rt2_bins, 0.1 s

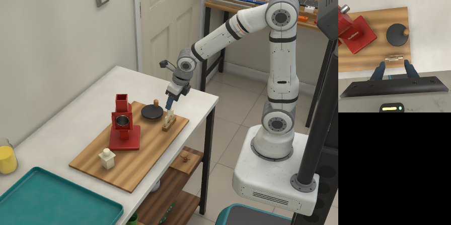R 471 16 138, 28 -4 -96, -14 -99 0, 54. Camera 19 1240 1112, 28 -73 -62, -93 -36 0

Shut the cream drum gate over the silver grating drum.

0 130 128 122 129 128 128 144
